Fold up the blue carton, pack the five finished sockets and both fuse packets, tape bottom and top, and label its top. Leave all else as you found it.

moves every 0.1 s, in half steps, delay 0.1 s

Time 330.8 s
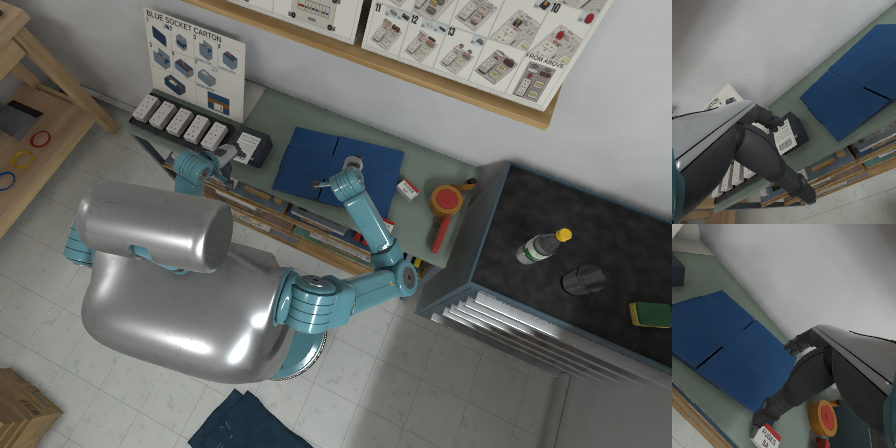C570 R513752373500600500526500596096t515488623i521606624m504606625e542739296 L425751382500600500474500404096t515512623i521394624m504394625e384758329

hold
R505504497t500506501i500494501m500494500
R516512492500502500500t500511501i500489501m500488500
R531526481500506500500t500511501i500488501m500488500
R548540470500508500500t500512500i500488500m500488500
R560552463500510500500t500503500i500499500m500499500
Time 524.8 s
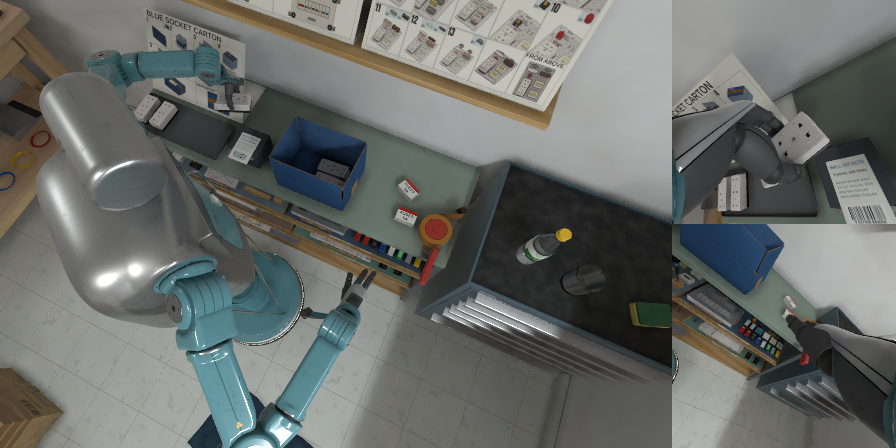C570 R513757282495600492553509584029t556604574i527644597m504653602e463702206 L416756450493595471492471405050t516485624i520419625m505419625e343705436

L560470486497558499500
L559472482498558501500
L558476481498558501500
L558478476498558501500
L558480473497558499500t499486498
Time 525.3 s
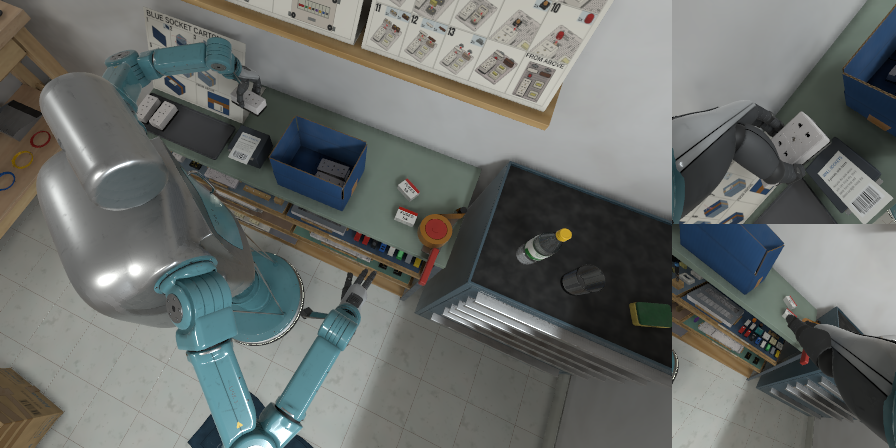C570 R513757282495600492553509584029t556604574i527644597m504653602e463702206 L431749446478595476446468422050t516485624i520419625m505419625e355709439

L559482471497558499500
L560484468497560499500
L560486463498560501500
L561488461498558501500
L560490459498558501500
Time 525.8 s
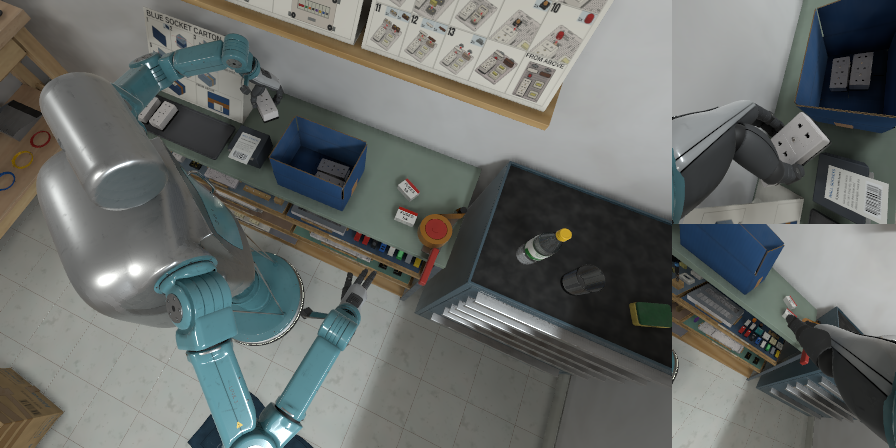C570 R513757282495600492553509584029t556604574i527644597m504653602e463702206 L446745438468594489414467461050t515485624i520419625m505419625e369712440

L561494456498558501500
L560498452497558499500
L560500447497558499500
L558504444498556501500
L557508440498554501500
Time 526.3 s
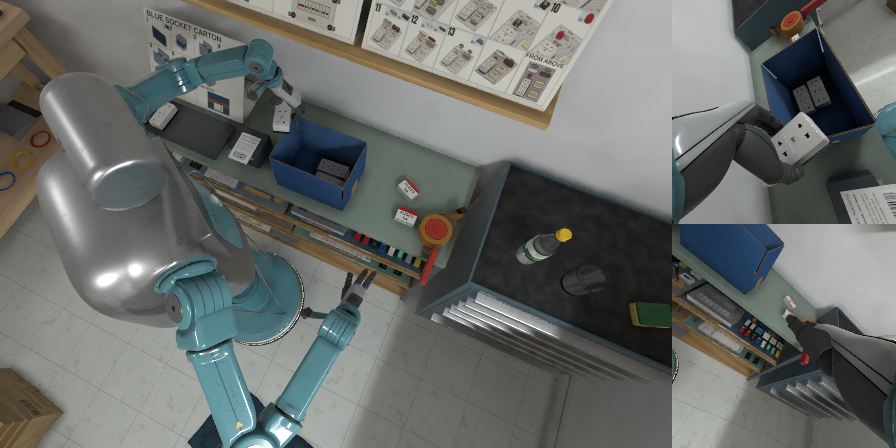C570 R513757282495600492553509584029t556604574i527644597m504653602e463702206 L462744427466594505407466510050t515485624i520419625m505419625e387713438

L549510447497546499500t501486499m500507499
L535510459499532498500
L519508476500518500500
L508504489500508500500
hold
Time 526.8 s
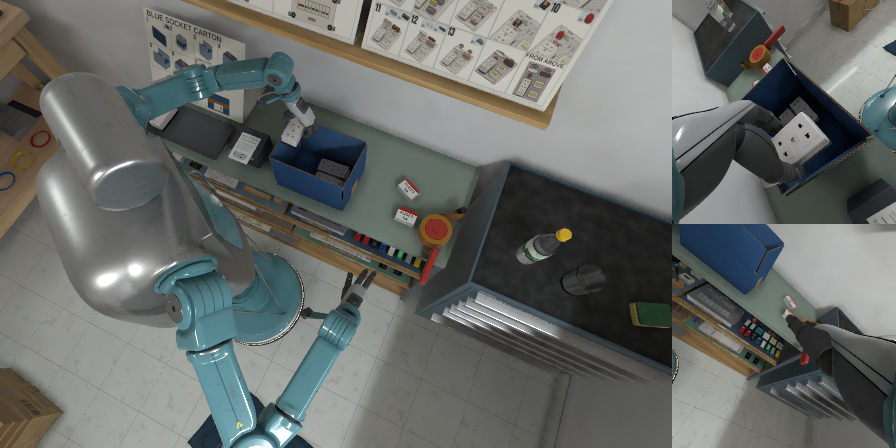C570 R513757282495600492553509584029t556604574i527644597m504653602e463702206 L471746416468594514414465538051t515485625i520420625m505419625e400714433

hold
hold
L501518502
L503538501
L504566498
L504586498500502500500
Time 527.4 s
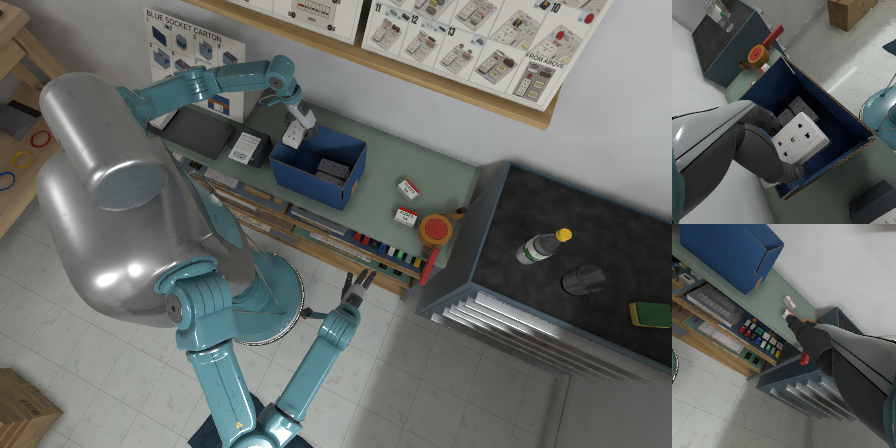C570 R513757282495600492553509584029t556604574i527644597m504653602e463702206 L472750416469594514414465538051t515485625i520419625m505419625e400716432

L502600499
L502602499t502486498
L500600500
L500600500
L500598500
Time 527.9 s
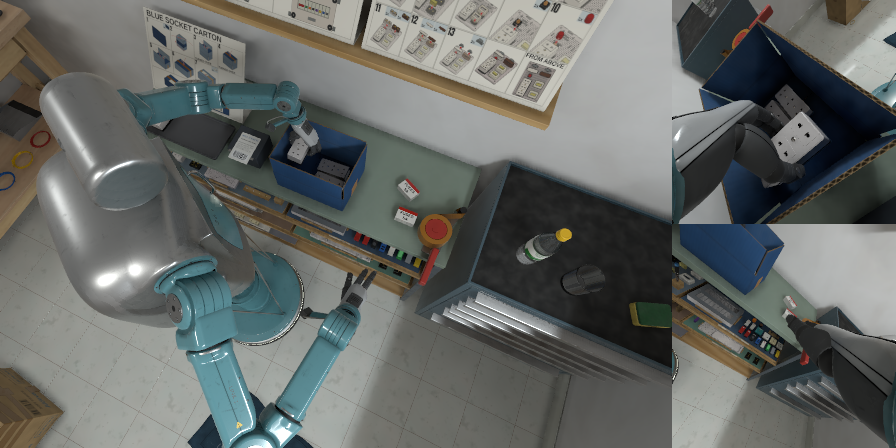C570 R513757282495600492553509584029t556604574i527644597m504653602e463702206 L472774416468594514415465539050t516485625i520419625m504419625e397724427

L500592500
L500576500
L500556500
L500534500
L500520500
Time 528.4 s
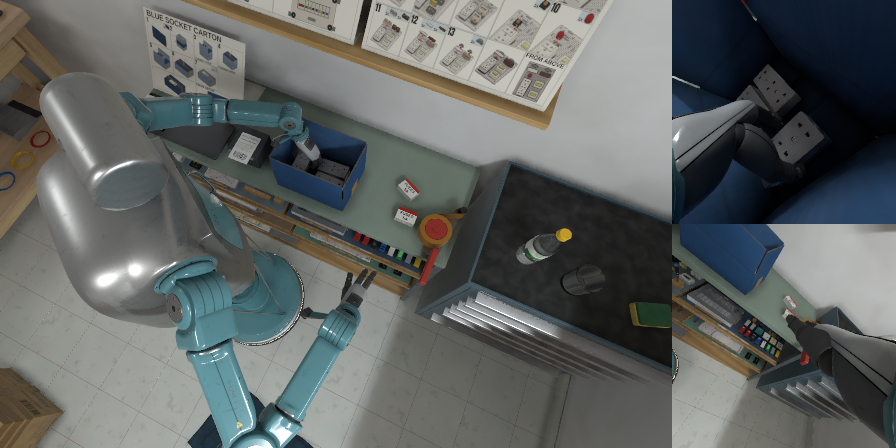C570 R513757282495600492553509584029t556604574i527644597m504653602e463702206 L472796416468594514415465539050t516485625i520419625m504420625e398729421

L500510500
Lt499486498
hold
hold
hold
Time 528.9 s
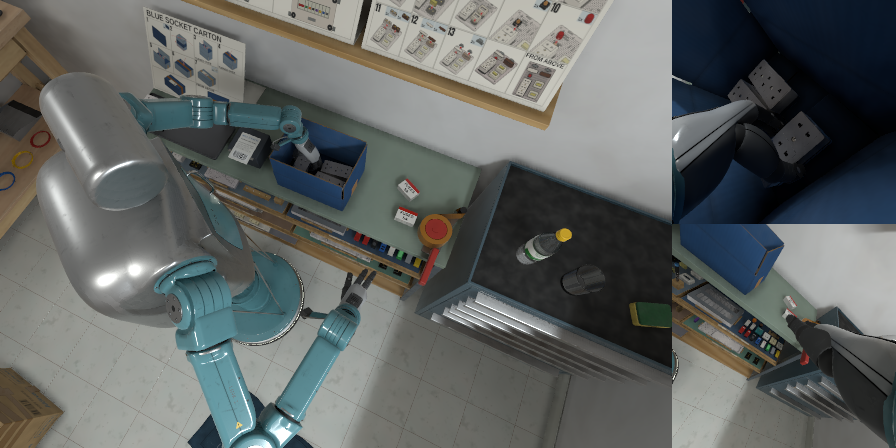C570 R513757282495600492553509584029t556604574i527644597m504653602e463702206 L472799416469594514415466539050t516485625i520419625m504420625e398730420

hold
Lt500490499i500506500m500506499
Lt500497500i500502500m500502500
Lt500501500i500499500m500499500
Lt500501500i500499500m500499500
Lt500501500i500498500m500498500
Lt500502500i500497500m500498500
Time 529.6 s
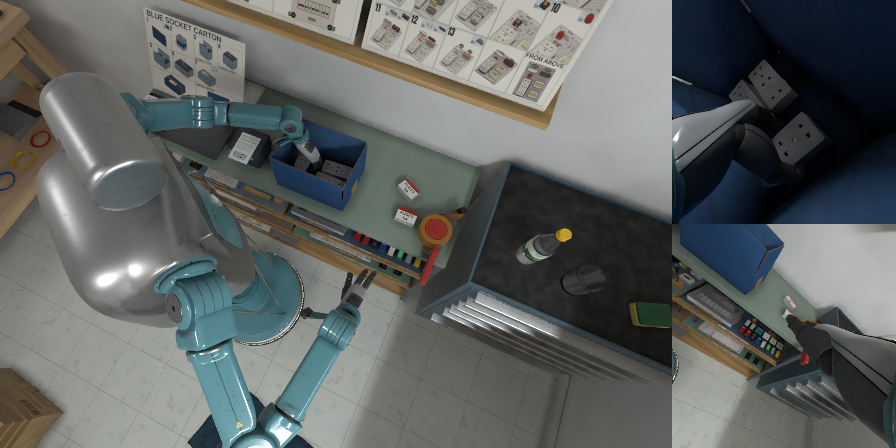C570 R513757282495600492553509584029t556604574i527644597m504653602e463702206 L472799416469594515415466539054t516487625i520418625m504418626e398730420

Lt500505500i500495500m500496500
Lt500506500i500495500m500497500
Lt500504500i501495500
Lt500501500i501495500
hold
Li500495500
hold
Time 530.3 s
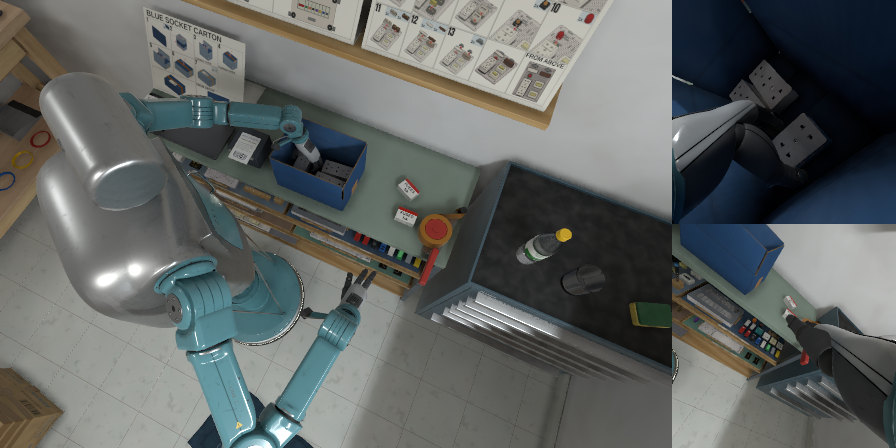C570 R513757282495600492553509584029t556604574i527644597m504653602e463702206 L472798416469594514415466539063t516492625i521414626m504414626e398730420

hold
L500498500i500496499
L500484500
L500464500i500500499
L500444500i500504501
L500428500i500504501
L500412500
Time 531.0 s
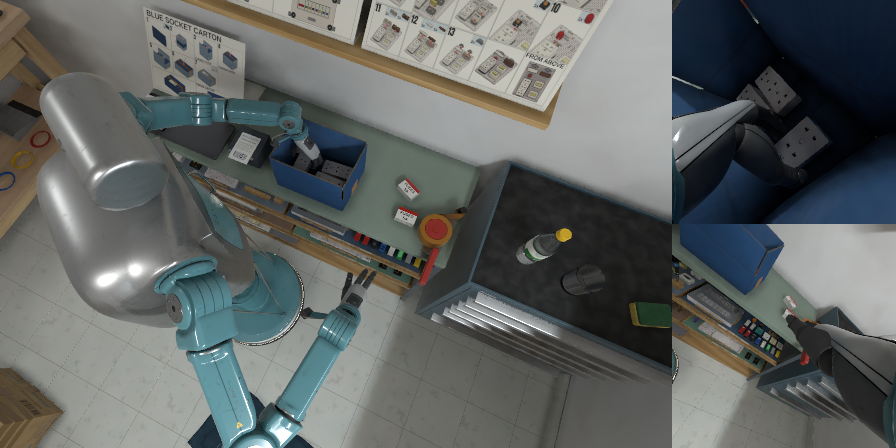C570 R513757282495600492553509584029t556604574i527644597m504653602e463702206 L472792416469594515415466539064t516492625i521412625m504414626e397728422

L502400499
L500394500
L500390500
L500390500
L500392500
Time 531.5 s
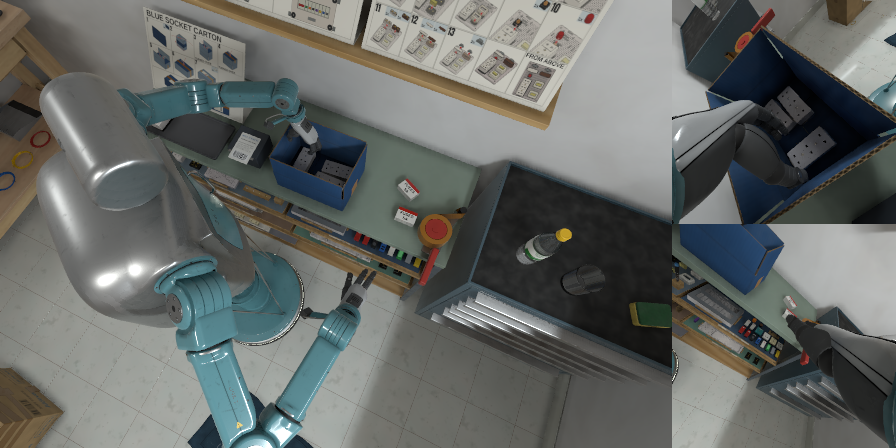C570 R513757282495600492553509584029t556604574i527644597m504653602e463702206 L472766416469594515415466539063t516492625i521414626m504414626e397722429

L500410500
L500436500
L500468500
L500488500
hold
